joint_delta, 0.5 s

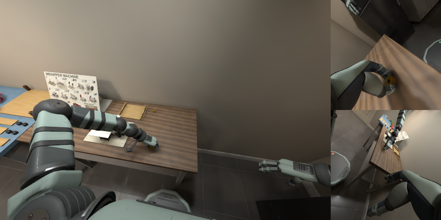R joints 117 105 81 117 84 -30 -136, 299 -393 188, 0 0 -100, 42 91 0, 79, tips 13 -7 104, 20 85 106, 5 85 105, -9 34 55. L joints 102 46 36 113 11 -8 -114, 387 144 15, 0 0 -100, -11 99 0, 20, tips 13 -23 104, 21 -54 105, 6 -55 105, -8 -34 53. Torso joints 815. Base. Camera 130 13 685, 65 12 -75, 18 -98 0

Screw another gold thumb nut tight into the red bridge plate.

R500501501502501500501501t500500500i500499500m500500500r500500500 L575564479537534488523485t502480494i498511497m499510496r500500496
